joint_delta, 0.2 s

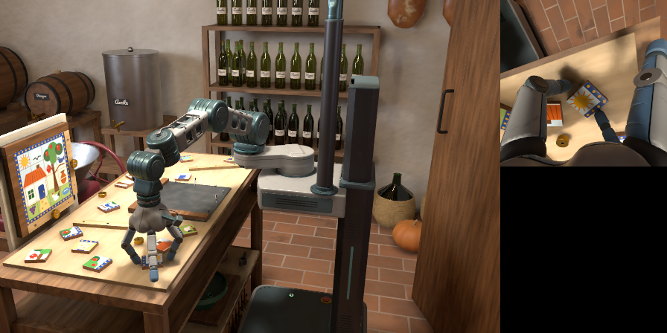R joints -20 -55 61 50 0 69 48, 357 565 850, 0 0 -100, 90 43 0, 67, tips 0 -43 158, 124 0 138, 0 43 158, -124 0 138. Torso joints 570. Base. Camera -148 1546 1510, 22 -91 -35, -97 -23 0

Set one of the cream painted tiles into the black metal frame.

R499503505501497492501482t500505500i500500499m500495500r501500500 B500500500
